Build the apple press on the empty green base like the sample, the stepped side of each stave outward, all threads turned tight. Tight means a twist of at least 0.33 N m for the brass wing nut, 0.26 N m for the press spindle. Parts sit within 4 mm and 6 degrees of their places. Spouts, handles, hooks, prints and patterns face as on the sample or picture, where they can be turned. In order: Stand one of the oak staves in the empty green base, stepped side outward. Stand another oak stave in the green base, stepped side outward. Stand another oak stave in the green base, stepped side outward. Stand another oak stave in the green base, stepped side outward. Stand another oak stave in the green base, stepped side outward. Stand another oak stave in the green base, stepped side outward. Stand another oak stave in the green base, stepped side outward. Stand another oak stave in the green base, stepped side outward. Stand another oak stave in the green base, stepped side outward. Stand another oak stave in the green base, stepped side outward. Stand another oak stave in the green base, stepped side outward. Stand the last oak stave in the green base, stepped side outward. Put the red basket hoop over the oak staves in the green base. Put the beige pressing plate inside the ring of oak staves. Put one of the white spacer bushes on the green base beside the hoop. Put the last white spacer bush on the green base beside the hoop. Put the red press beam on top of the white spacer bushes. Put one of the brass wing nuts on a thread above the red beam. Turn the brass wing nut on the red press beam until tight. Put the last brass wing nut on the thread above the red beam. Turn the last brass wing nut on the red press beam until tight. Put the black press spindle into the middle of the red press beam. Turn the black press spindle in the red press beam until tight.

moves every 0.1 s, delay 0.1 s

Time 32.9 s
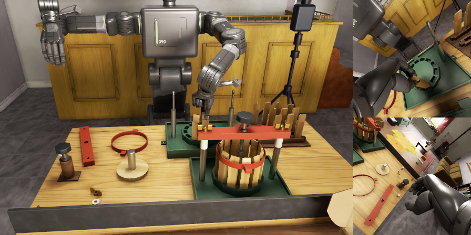C528 R392575507500600500532500405030t515524624i521569625m504569625r488570622l472572609e357557596 L531628498500600500509500400004t515463624i523445625m507444625r490457556l478458551e561564539

L501509502
L501511501
L501508501t501489496i499505498m499505498
L501504501t500496499i500502499m500502499
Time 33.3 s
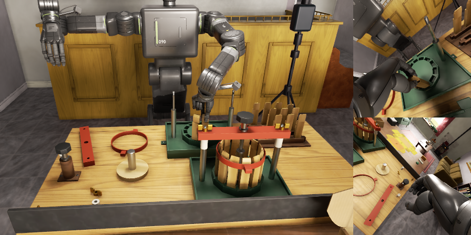C528 R392575507500600500532500405030t515524624i521569625m504569625r488570622l472572609e357557596 L531631498500600500509500400004t515463624i523445625m507444625r490457556l478458551e561566539

Lt500501500i500499500m500499500
Lt500501500i500499500m500499500
Lt500502500i500498500m500498500
Lt500502500i500498500m500498500
Lt500505500i500494500m500494500r500501501l500501501
